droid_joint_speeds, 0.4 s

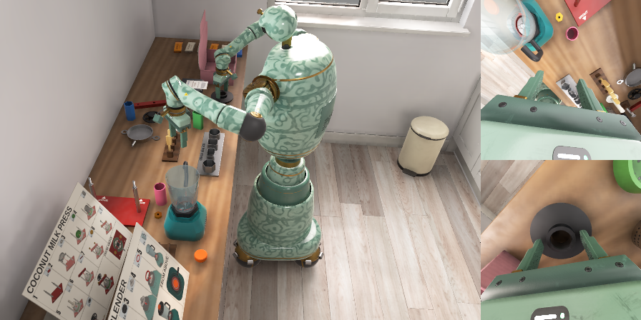R joints 98 35 -116 98 -116 76 -137, 480 -181 40, 0 0 -100, 0 100 0, 72. L joints 70 120 -49 118 150 -119 -70, 248 530 309, 1 0 -100, 91 -42 0, 66. Torso joints 311. Base. Camera -495 1497 1285, 34 -67 -66, -88 -48 4

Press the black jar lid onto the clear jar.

[-0.03, -0.01, -0.01, -0.02, -0.01, -0.03, 0.01, 0.35, 0.00, 0.00, 0.00, 0.00, 0.00, 0.00, 0.00, 0.40, 0.000, 0.000, 0.000, 0.000]
